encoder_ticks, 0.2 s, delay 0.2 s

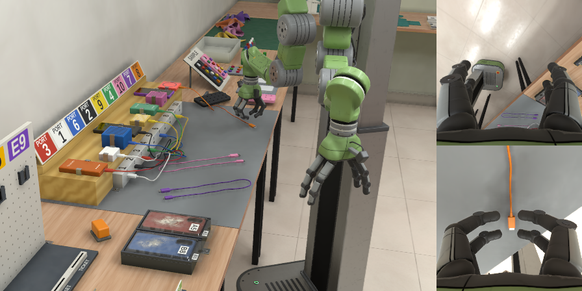R joints 87 -39 45 85 144 111 -138, 92 -449 35, 0 0 -100, -97 -25 0, 26, tips 18 -21 130, 18 21 131, -18 21 131, -18 -21 131. L joints 66 -16 83 47 117 152 -124, 249 578 255, 0 0 -100, 100 10 0, 126, tips 18 74 147, 18 -74 147, -18 -74 147, -18 74 147. Torso joints 823. Base. Camera 865 1637 893, -27 -87 -41, -96 28 3
3041,1600,2563,3019,3684,3312,479,26,18,-21,130,18,21,131,-18,21,131,-18,-21,131,2800,1865,2993,2584,3378,3773,643,126,18,74,147,18,-74,147,-18,-74,147,-18,74,147,823,0,0,2048

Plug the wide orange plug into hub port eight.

3050,1628,2528,2987,3711,3258,481,26,18,-21,130,18,21,130,-18,21,130,-18,-21,131,2800,1865,2993,2584,3378,3773,643,126,18,74,147,18,-74,147,-18,-74,147,-18,74,147,823,0,0,2048
